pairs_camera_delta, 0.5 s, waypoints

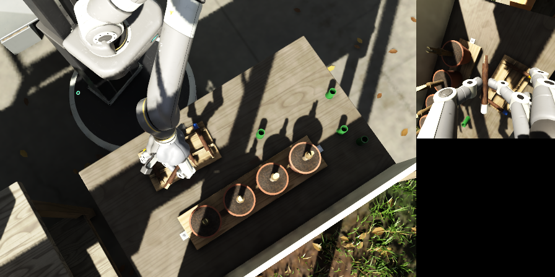R -93 87 1267, 8 53 84, -78 -49 39, 7, tips 0 -17 175, 30 100 175, 0 13 178, -30 100 175. Base. Camera 1443, -1 -19 -98

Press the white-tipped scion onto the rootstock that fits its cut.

position x=+35 y=+50 z=-78 rotation rx=+0.5 ry=+27.0 rz=+31.4 grip=-7 thumb thumb_x=+0 thumb_y=+30 thumb_z=-17 index index_x=+0 index_y=+0 index_z=+0 middle middle_x=+0 middle_y=-47 middle_z=-32 ring ring_x=+0 ring_y=+0 ring_z=+0 | base forward=+0 left=+0 turn_left=+0.0
